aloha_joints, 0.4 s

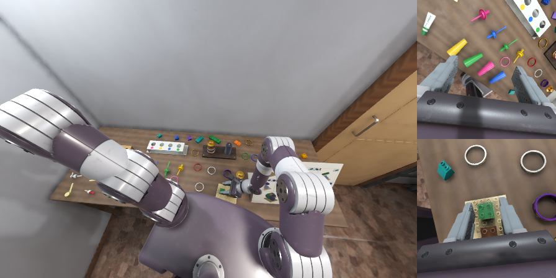R joints -17 51 47 96 118 45 -21, 283 27 67, -4 64 -76, 100 7 1, 43. L joints 88 13 17 114 28 38 117, 139 527 324, 29 1 -96, 71 -68 20, 94. Torso joints 821. Base. Camera 10 28 908, 56 20 -80, 34 -94 0
[1.531, 0.229, 0.302, 1.982, 0.491, 0.661, 2.041, 1.00, -0.295, 0.882, 0.824, 1.683, 2.057, 0.791, -0.360, 0.46, 0.821, 0.000, 0.000, 0.000]

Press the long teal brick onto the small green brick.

[1.531, 0.231, 0.302, 1.980, 0.492, 0.660, 2.041, 1.00, -0.271, 0.840, 0.823, 1.723, 2.029, 0.782, -0.356, 0.46, 0.821, 0.000, 0.000, 0.000]
